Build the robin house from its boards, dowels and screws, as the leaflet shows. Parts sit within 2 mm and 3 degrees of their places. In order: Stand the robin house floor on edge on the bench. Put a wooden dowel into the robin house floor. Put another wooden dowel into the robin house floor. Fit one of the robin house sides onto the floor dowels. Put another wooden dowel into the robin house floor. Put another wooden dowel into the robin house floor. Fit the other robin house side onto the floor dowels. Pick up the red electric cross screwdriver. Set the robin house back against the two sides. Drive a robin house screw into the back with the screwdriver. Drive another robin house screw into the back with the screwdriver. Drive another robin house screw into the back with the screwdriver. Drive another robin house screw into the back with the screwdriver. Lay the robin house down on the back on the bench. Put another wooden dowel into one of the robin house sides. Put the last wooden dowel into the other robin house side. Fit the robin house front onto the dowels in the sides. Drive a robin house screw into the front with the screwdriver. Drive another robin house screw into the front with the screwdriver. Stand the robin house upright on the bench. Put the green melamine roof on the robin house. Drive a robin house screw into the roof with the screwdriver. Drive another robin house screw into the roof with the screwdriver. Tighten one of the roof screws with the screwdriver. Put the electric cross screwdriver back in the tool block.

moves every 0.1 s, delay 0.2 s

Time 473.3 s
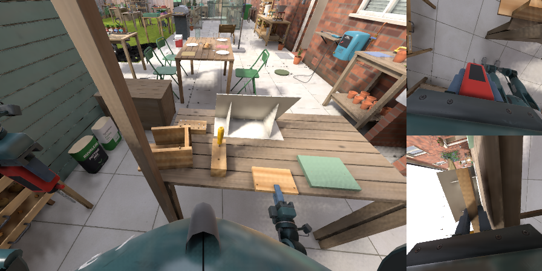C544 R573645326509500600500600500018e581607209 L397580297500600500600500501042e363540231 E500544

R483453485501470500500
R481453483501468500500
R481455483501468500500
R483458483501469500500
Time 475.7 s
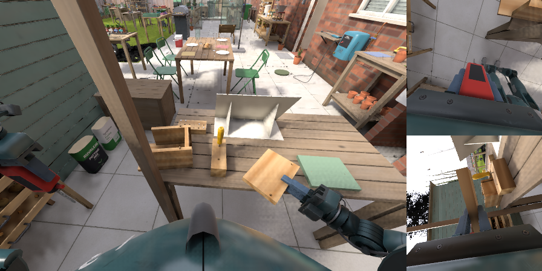C544 R559607311430500571500600500018e631550236 L397580297500600500600500501042e363540231 E500544

hold
hold
Re500498505
hold
hold
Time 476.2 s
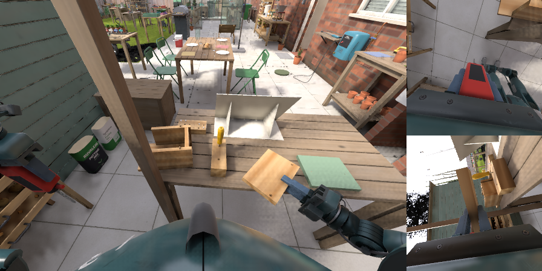C544 R559607311430500571500600500018e631550237 L397580297500600500600500501042e363540231 E500544

hold
Re500498505
hold
hold
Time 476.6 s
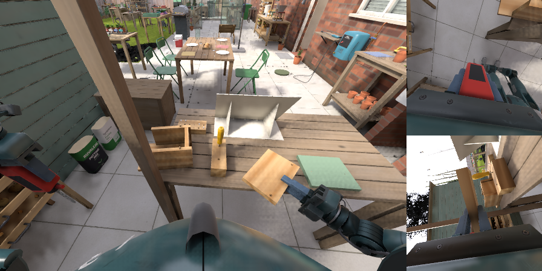C544 R559607311430500571500600500018e632549238 L397580297500600500600500501042e363540231 E500544

hold
Re500499504
hold
hold
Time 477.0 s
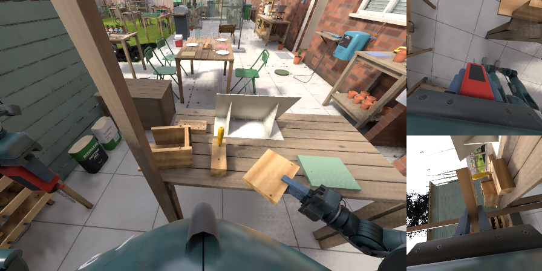C544 R559607311430500571500600500018e632548239 L397580297500600500600500501042e363540231 E500544

Re501498505
hold
R500498501501500501500
Re501498505
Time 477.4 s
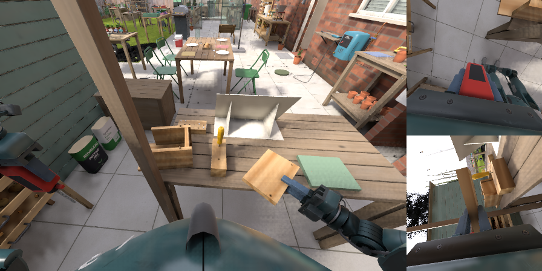C544 R559607310430501571500600499018e632547241 L397580297500600500600500501042e363540231 E500544

hold
hold
hold
hold
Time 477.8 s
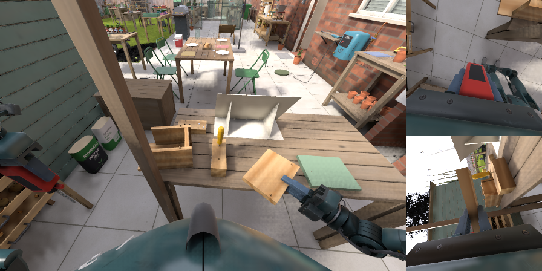C544 R559607311430500571500600500018e631547242 L397580297500600500600500501042e363540231 E500544

hold
B500502499
B499505495
B498510491
R500499499 B498515487
